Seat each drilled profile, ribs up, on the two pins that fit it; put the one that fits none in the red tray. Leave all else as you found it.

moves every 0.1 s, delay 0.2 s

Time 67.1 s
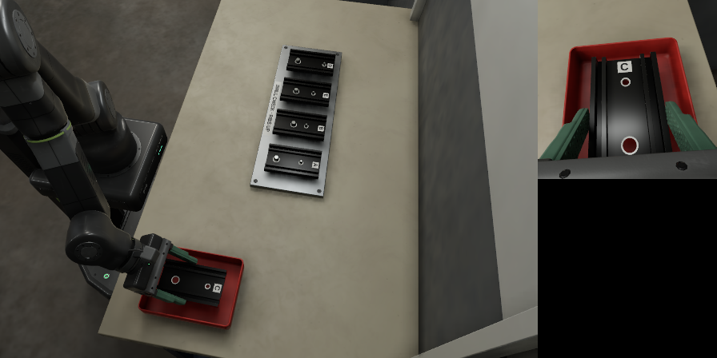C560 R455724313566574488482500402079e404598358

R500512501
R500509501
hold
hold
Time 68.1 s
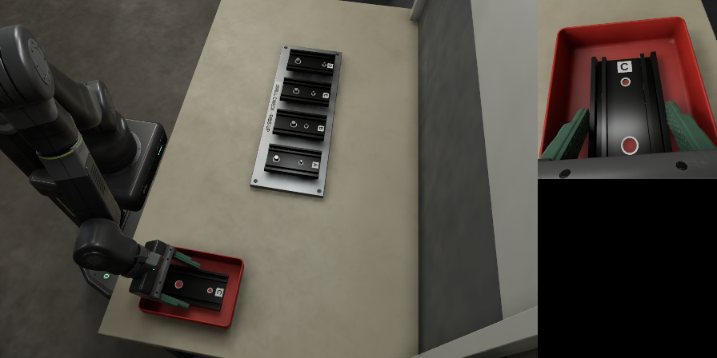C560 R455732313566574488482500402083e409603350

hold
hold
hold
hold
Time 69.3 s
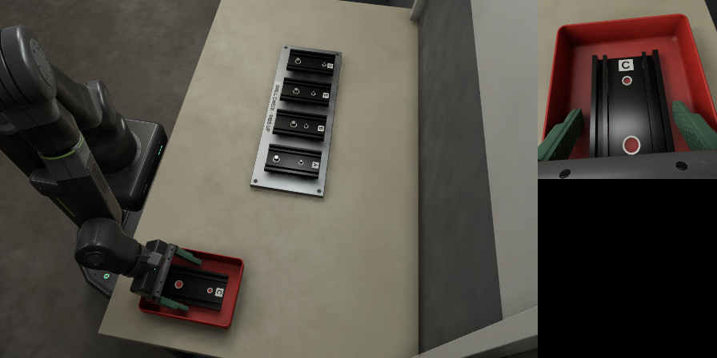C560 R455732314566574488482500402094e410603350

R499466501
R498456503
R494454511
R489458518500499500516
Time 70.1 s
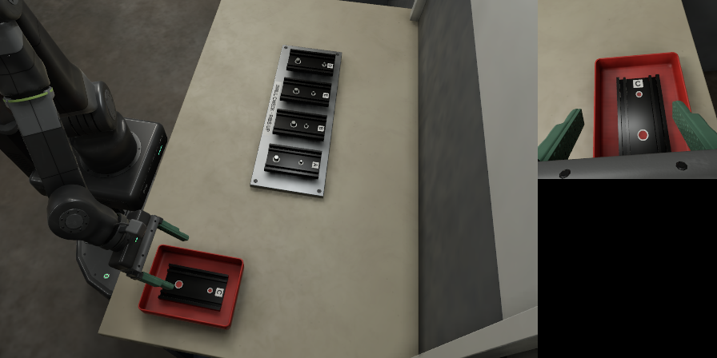C560 R450706320565575488482499402094e396589377

R497498506
hold
hold
R500500501
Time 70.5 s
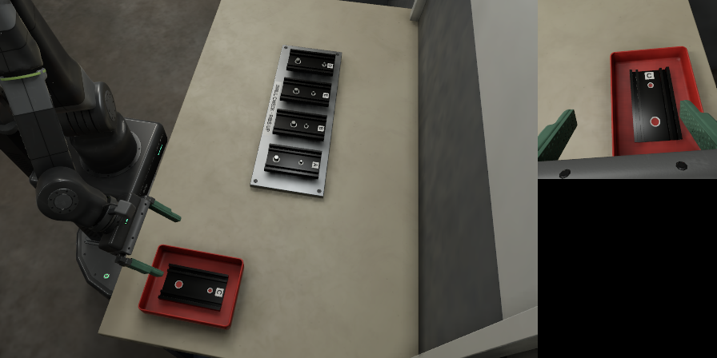C560 R447703326566575488483500402110e393587384

hold
hold
hold
hold
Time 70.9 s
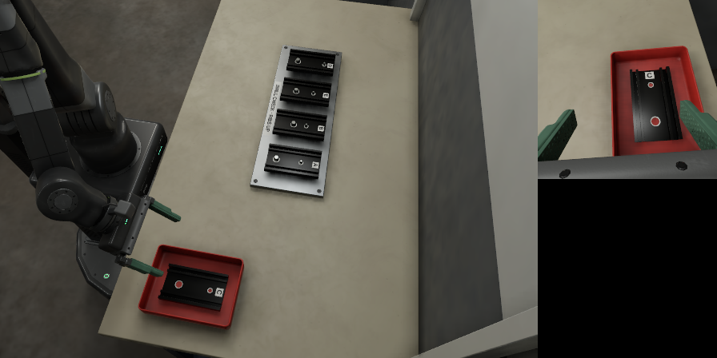C560 R447704326566575488483500402110e393587384

hold
hold
hold
hold
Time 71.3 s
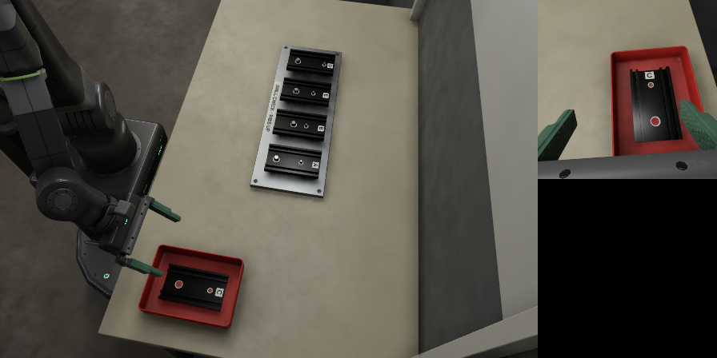C560 R447704326566575488483500402110e393587384

done
